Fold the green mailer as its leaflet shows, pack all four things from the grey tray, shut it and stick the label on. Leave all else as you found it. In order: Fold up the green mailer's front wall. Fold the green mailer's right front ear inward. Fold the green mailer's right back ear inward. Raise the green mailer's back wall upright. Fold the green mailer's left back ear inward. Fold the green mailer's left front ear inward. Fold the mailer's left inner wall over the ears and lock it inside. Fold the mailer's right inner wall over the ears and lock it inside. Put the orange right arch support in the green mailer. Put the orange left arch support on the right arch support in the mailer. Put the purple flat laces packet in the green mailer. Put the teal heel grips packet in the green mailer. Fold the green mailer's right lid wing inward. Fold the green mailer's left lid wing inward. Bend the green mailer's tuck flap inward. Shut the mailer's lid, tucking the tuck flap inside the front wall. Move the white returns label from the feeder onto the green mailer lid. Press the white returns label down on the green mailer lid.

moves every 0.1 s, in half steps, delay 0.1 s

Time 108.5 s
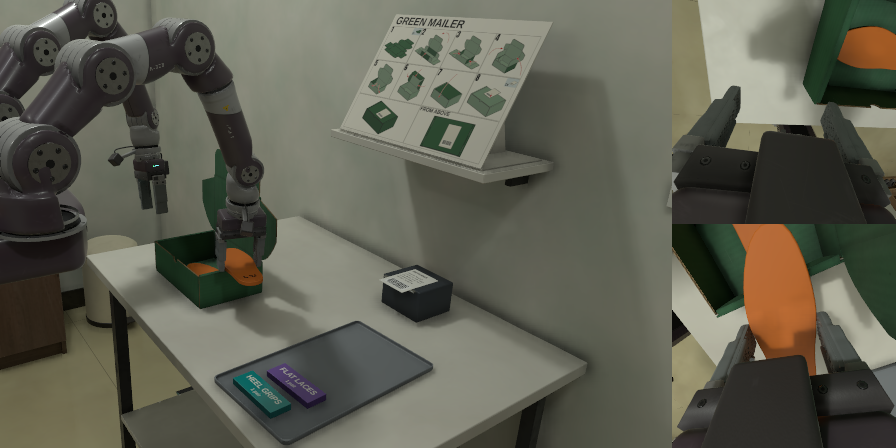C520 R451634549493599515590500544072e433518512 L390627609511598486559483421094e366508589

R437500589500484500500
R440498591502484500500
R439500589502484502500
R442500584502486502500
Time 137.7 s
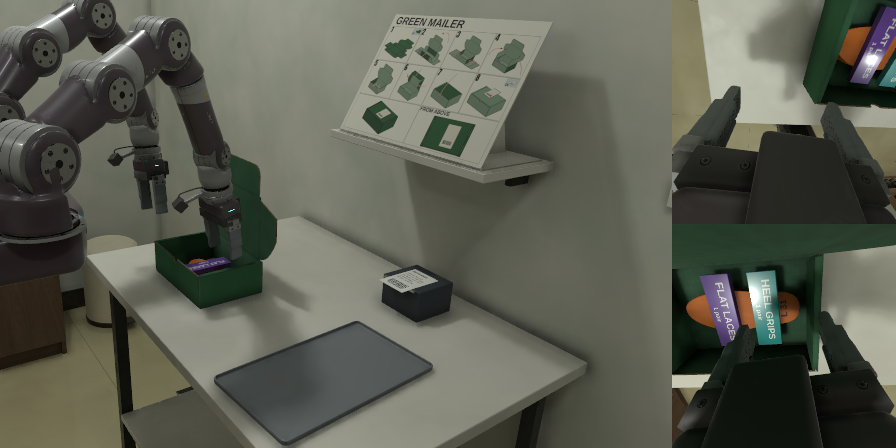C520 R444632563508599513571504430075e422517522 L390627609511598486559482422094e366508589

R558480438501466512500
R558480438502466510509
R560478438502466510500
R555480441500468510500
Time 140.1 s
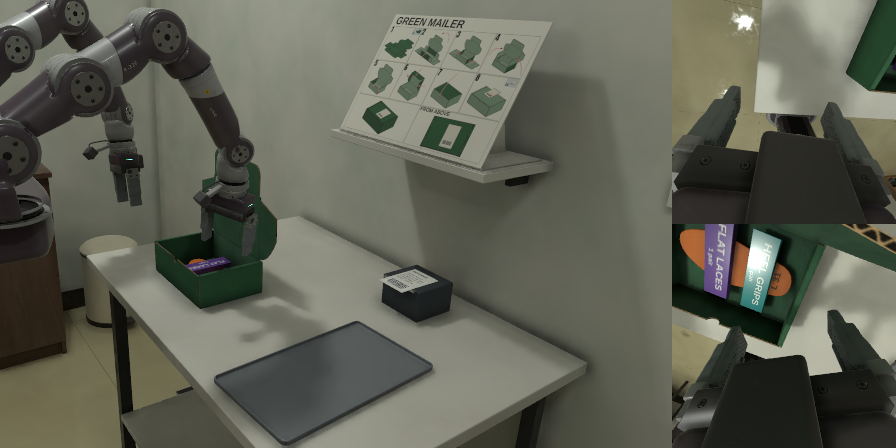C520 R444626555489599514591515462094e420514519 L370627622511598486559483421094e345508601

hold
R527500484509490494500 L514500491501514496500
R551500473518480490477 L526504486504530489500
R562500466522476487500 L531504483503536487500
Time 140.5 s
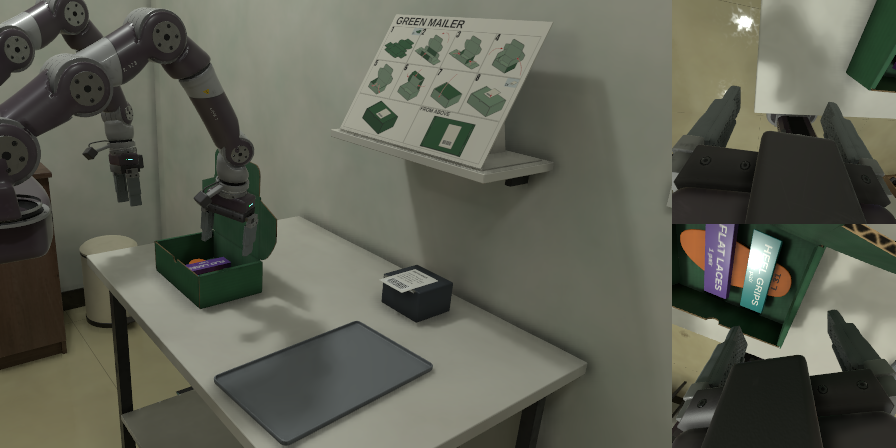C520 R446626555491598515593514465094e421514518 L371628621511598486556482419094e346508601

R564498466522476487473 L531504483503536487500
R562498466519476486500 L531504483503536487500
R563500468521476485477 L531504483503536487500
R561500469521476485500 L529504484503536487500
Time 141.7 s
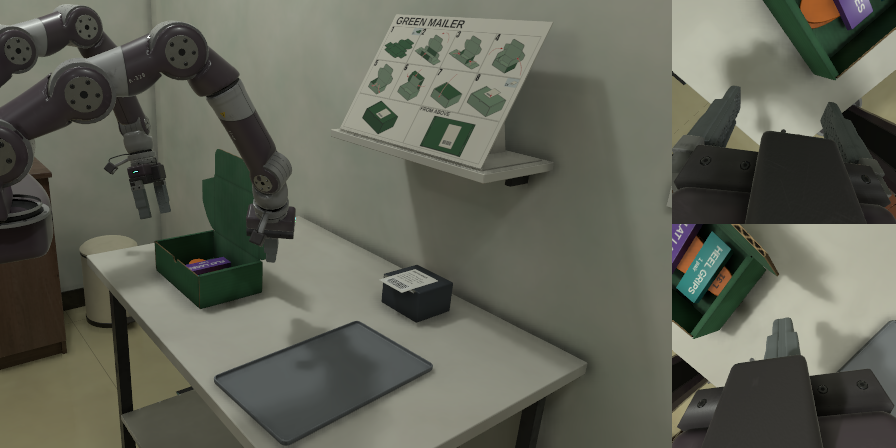C520 R471626542499591541600502499000e434518501 L391632611525594477475484405094e354515599

L527504484501534487500
L529504484503536487500
L529504484503536485500
L529504484503536485500
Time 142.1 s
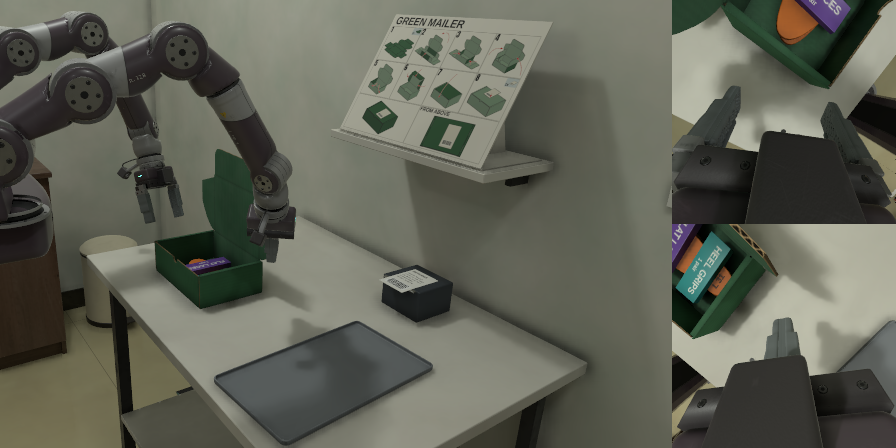C520 R471626542499591541600502499000e434518501 L398633608527592472450488414094e357519598

L529504484503536487500
L529506484503536487500
L529510482503532487500
L523524483502522491500
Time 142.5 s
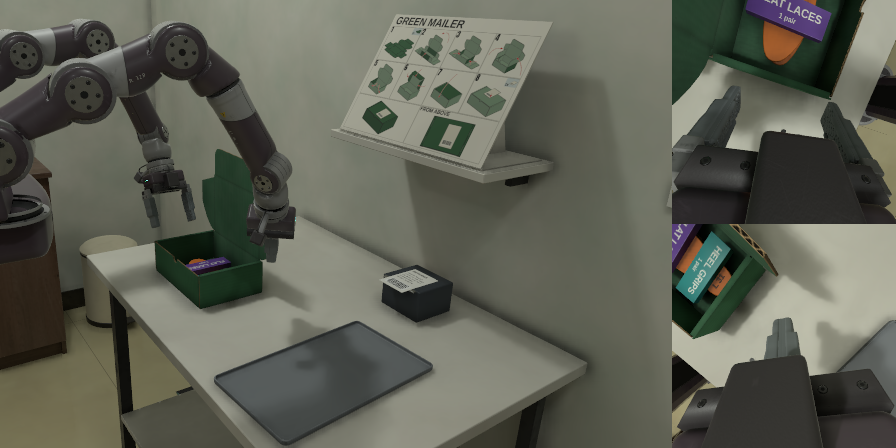C520 R471626542498591541600502499000e434518501 L404634605527590466428496431094e361523598

L515536485501512496500
L507536492
L500528498
L496514501500500498500
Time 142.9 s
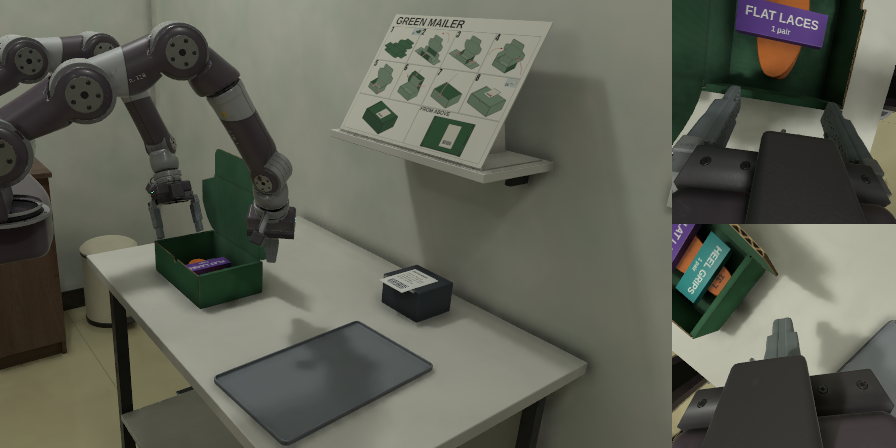C520 R471626542498591541600502499000e434518501 L408641602527589464420499439094e365529598

hold
hold
hold
L496514501504500501500
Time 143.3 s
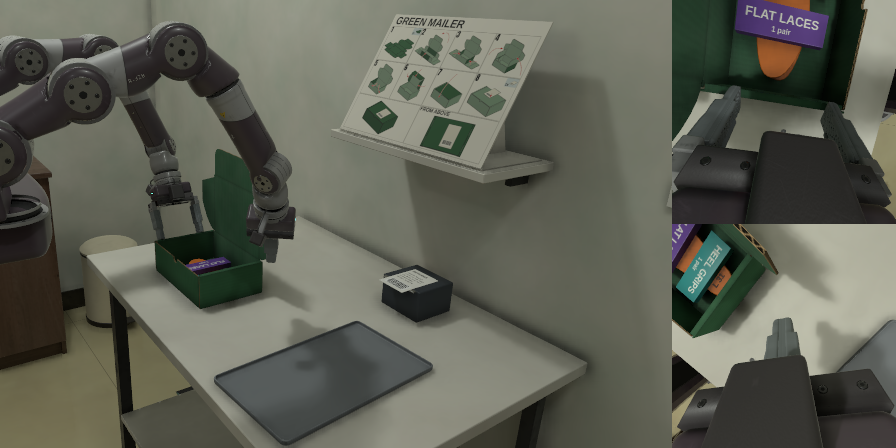C520 R471626542498591541600502499000e434519501 L408641602528588462420499439094e365530599

hold
R498498502
R497498505
R497498505
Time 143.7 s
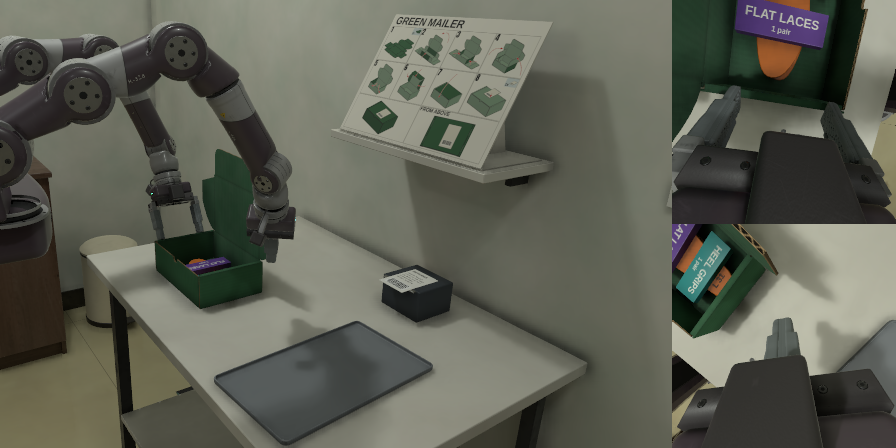C520 R471626542498591541600502499000e434519501 L408641602528589463420499439094e365530598

hold
hold
R531498530505488495500
R560498563510476490500
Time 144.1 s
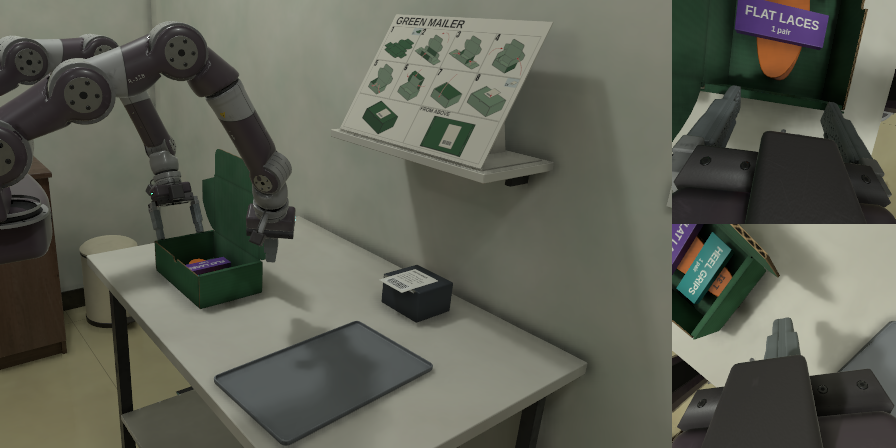C520 R472626543498591541600502500000e434519502 L408641602528589463420499439094e365530598

R558500582512474489500
R535500587517478492500
R490498578518486498500
R452496563519496504500
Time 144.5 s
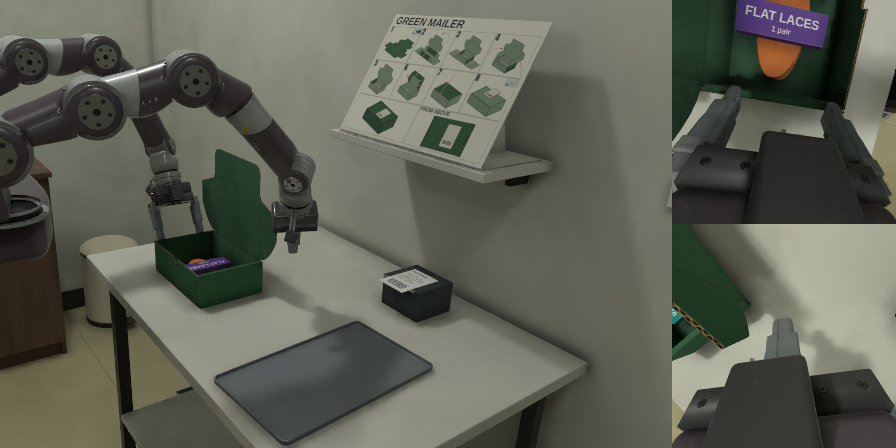C520 R482627559496587550598495517000e438530506 L408641602528589463420499439094e364530598

R438496526516508501500
R445496489512518497500
R449496472509524494500
R448500474507526492500 L498514498
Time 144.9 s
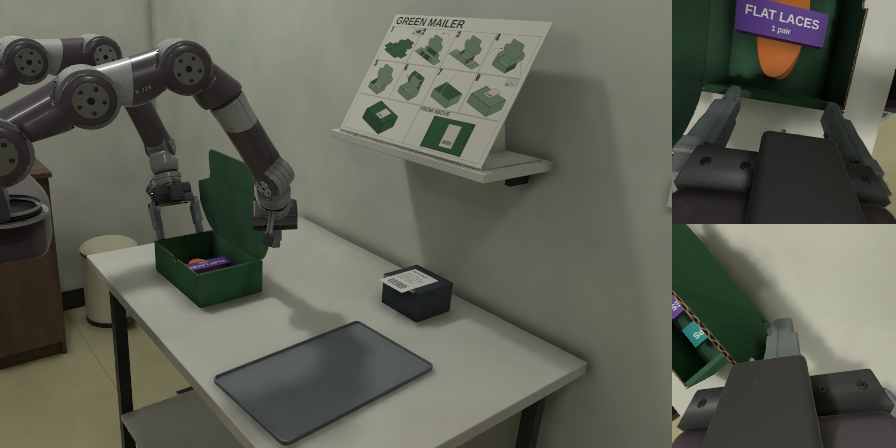C520 R470626563500581558599494509000e434525508 L408641602528589463420499439094e365530598

R440500486505518493500
R434500500
R437498520501502496500
R443500539501500496500
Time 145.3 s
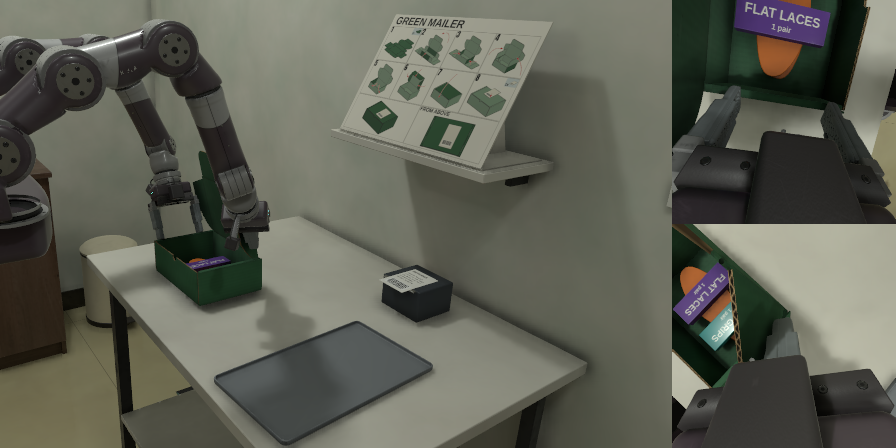C520 R458626560510579560599489498000e428518509 L408641602527589463420499440094e365530598

R460500553502502491500
R476500562501502487500
R497498564503504483500
R510498557503506483500
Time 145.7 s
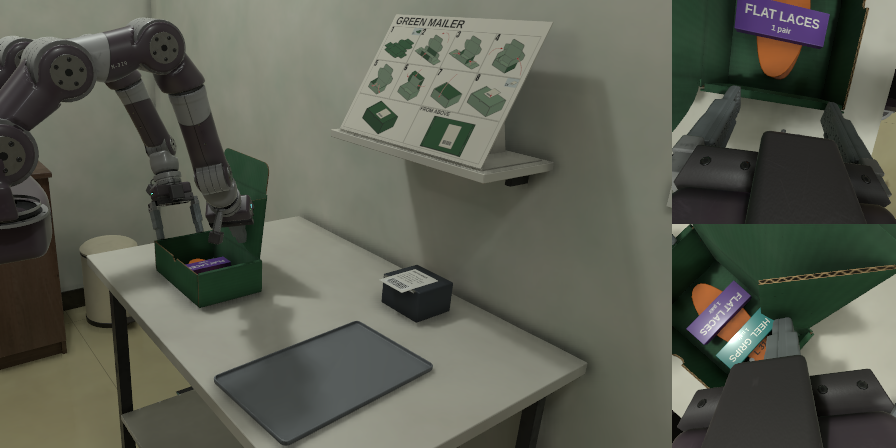C520 R451626571517578560598482496000e420518516 L408641602527589463420499440094e365530598

R510498537501504487500
hold
R495498478501496506500e502496481
R485498440500492520500e520484461
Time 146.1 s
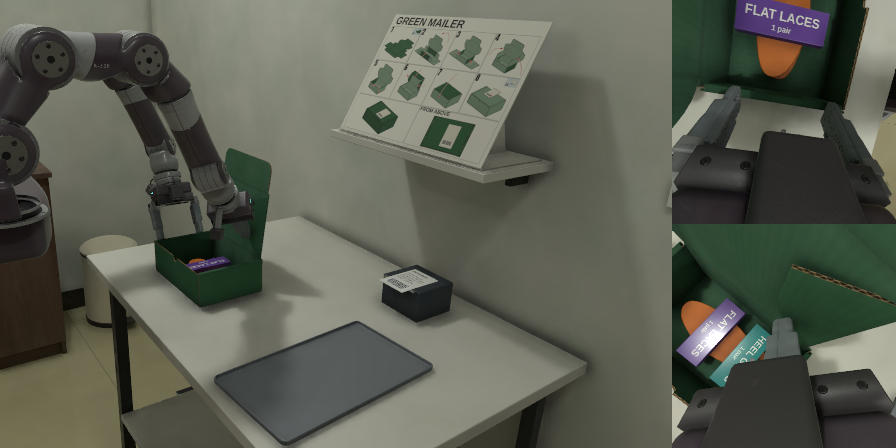C520 R453626577524576560597475493000e413524516 L408641602527589463420499440094e365530598

R496500413497492525500
R520500410496492517500
R522506430494486511500
R506510460491474506520
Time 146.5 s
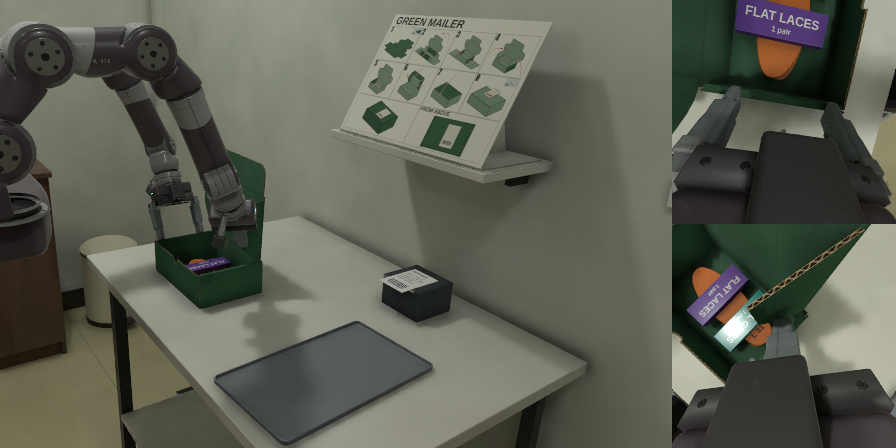C520 R454626560510579560599488500000e419520507 L408641602528589463420499440094e365530599

R491516479489468504500
R487514486488466503526
R485514489488466503500
R483514489488466503518
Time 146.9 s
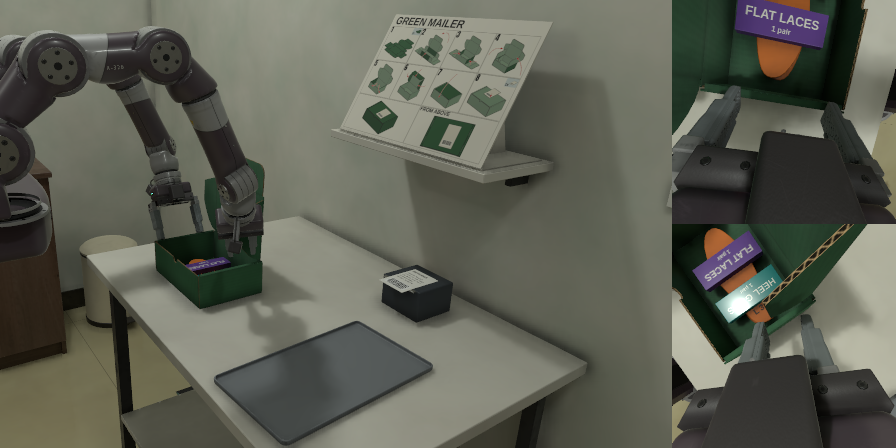C520 R453629555494584554597492524038e425521506 L408641602528589463420499440094e365530599

R483514489488466503500
R484514491488466503518
R484516491489466504500
R484520491491466504520
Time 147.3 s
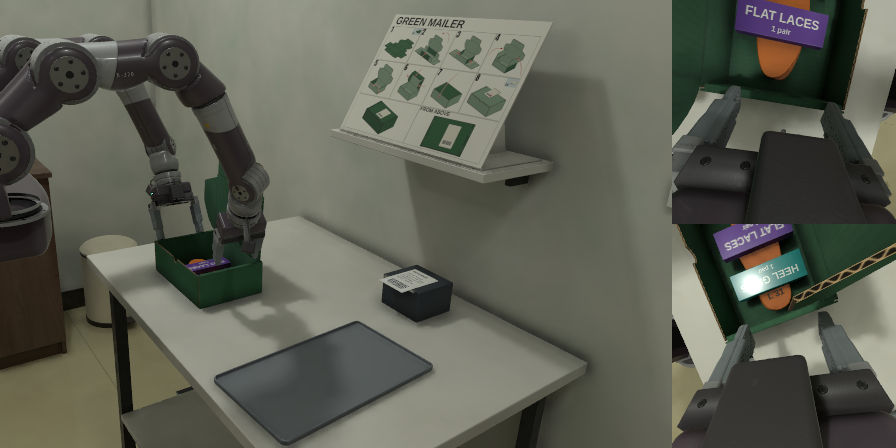C520 R450632553480587544588496547074e428524508 L408641602528589463420499440094e365530599

R485528497492476502500
R489536504496488501500
R493536506498496500500
R496530501
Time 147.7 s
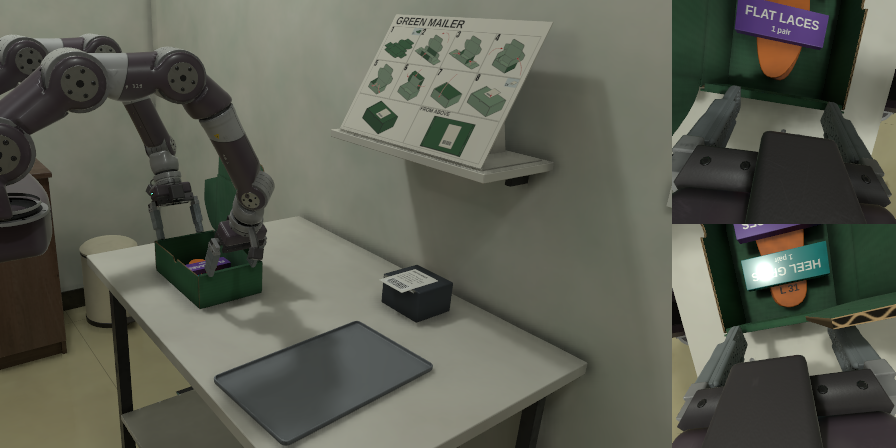C520 R447639553472589536580500560094e430529511 L408641602528589463420499440094e365530599

R498518498
R498518498
R498518498498500498500 L490494512504496501500
L483466528504490501493
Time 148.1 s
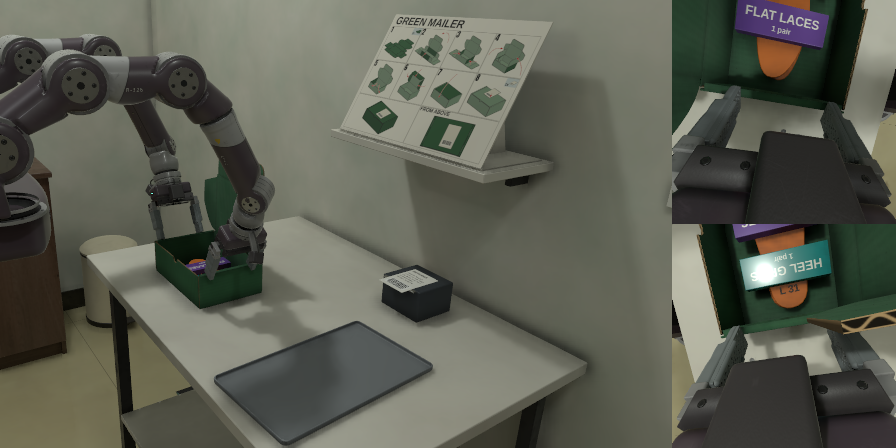C520 R447640553472588537580500560093e431532511 L408641602527589463421499439094e365530599

L488452541502482500500
L492462541500474502483
L497476542501468504500
L501482541503468503483
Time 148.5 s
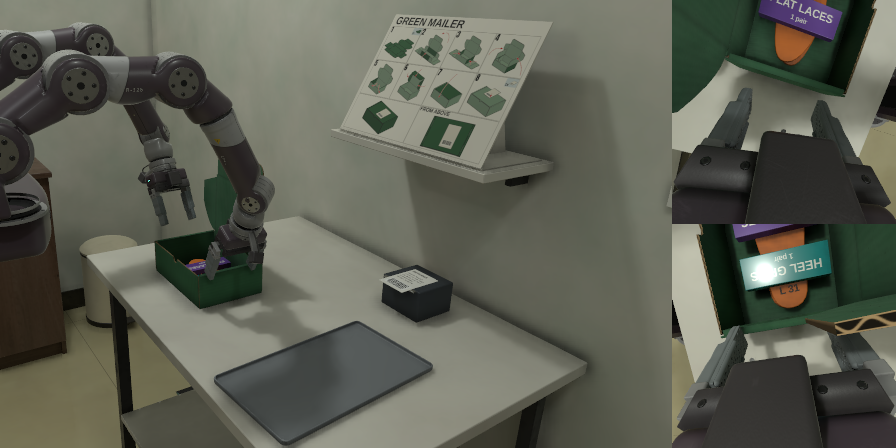C520 R447640553472588537580500560093e431532511 L405634610532589468431499428070e360524600

L501484541501468504500
L498484539501468504482
L498484539500466502500
L499484541500466502466
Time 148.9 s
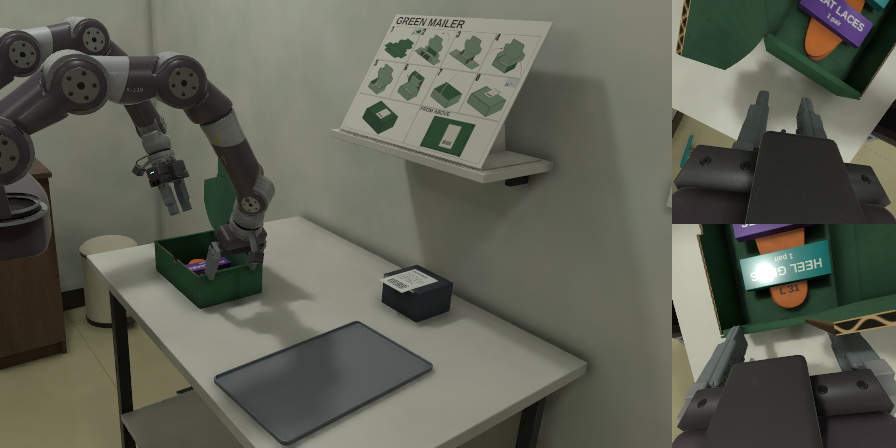C520 R447640553472588537580500560093e431532511 L405630619536590477450498413035e357521601

L499484541501468504500
L500484539503468503500
L500488529502476502500
hold
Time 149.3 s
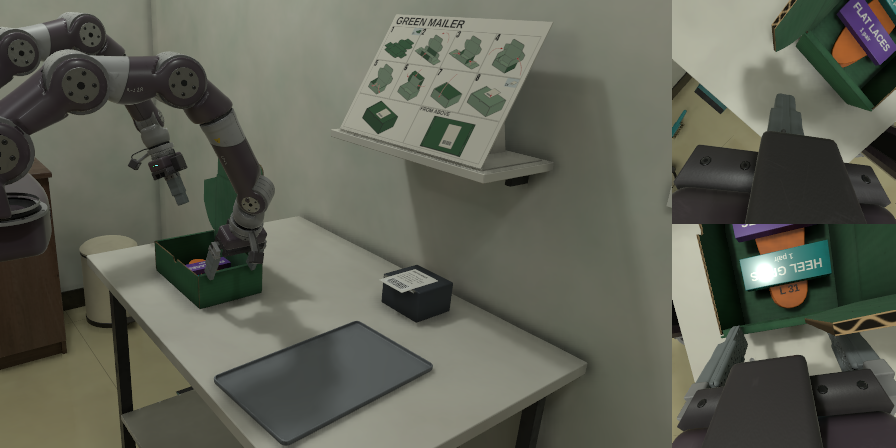C520 R447640553472588537580500560093e431532511 L405627627539591487472498404000e355519602

L500498502
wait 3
L502500498
hold
hold
L540500522503512495500
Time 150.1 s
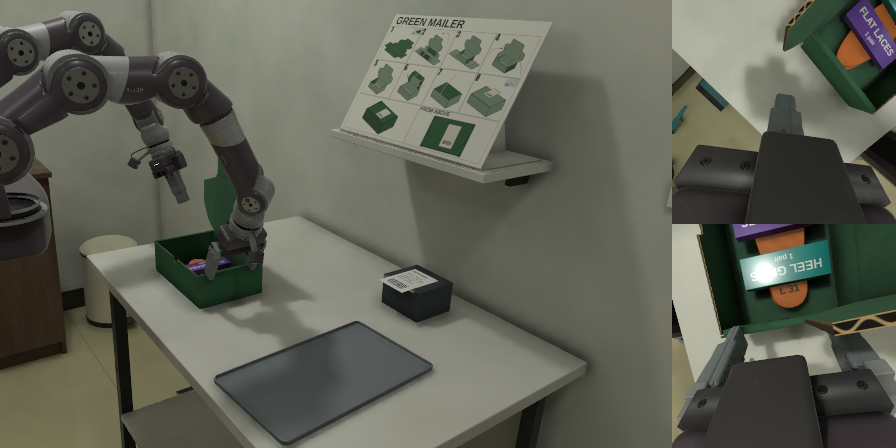C520 R447640553472588537580500560093e431532511 L405627628539591488474498404000e355519602

L579502543508524488500
L596502537507526484500
L592500511502522481500
L573498470496514480500
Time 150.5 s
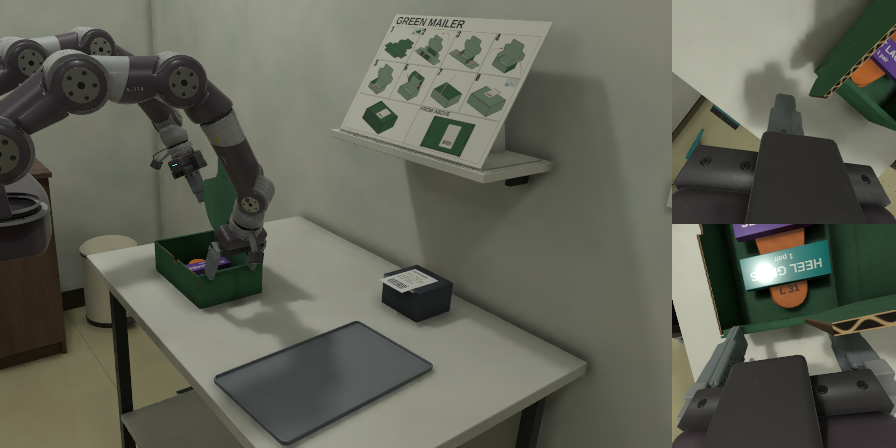C520 R447640553472588537580500560093e431532511 L420627634544588484460504409000e359527604

L546498439492506483500
L509498435495492485500
L475500448499482488500
L458500458504476491500
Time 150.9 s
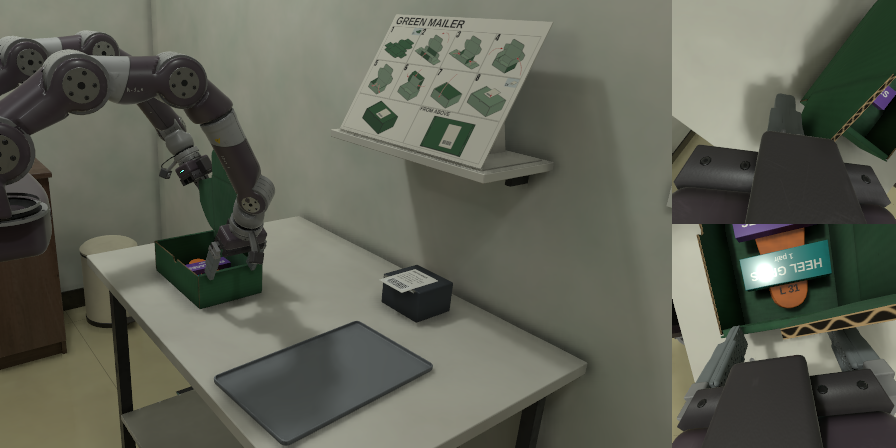C520 R447640553472588537580500560093e431532511 L426627623554582482460505408000e362529601

L461500459507474492500
L470500447505482495500
L480502437
L502502432502500498500
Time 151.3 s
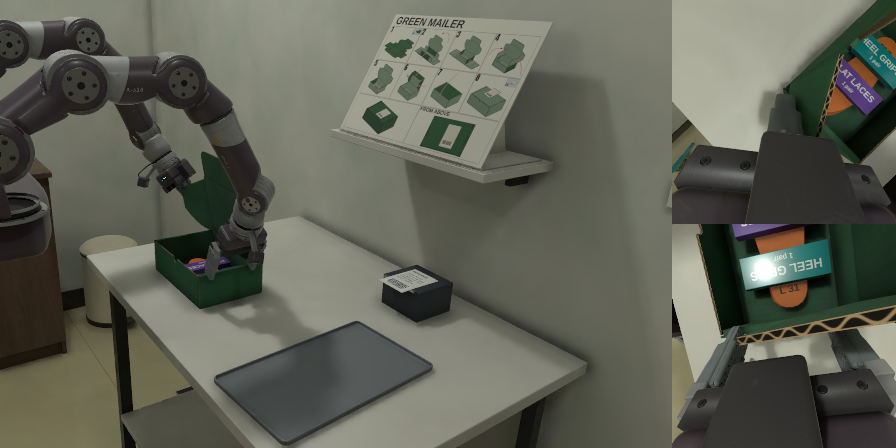C520 R447640553472589537580500560093e431532511 L419627614560580493475511404000e358521594

L523502434503500497500
L546500445507498496500e523504456
Re501510506 L559500461513496495500e523514454
L566498482517496492500
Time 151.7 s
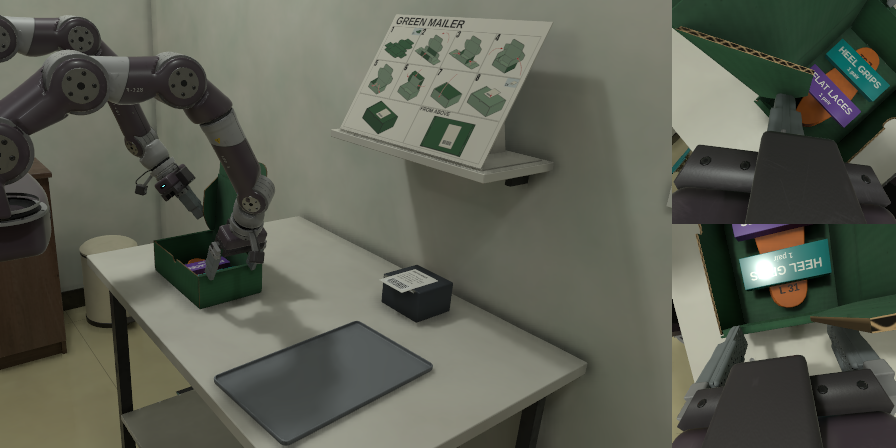C520 R447640553472589537579500561093e431532511 L424627602562578498477516404000e359521585

L557498498517496492500
L535498503511496496500
L509498502502498500500
L464498504488504503500e481490516
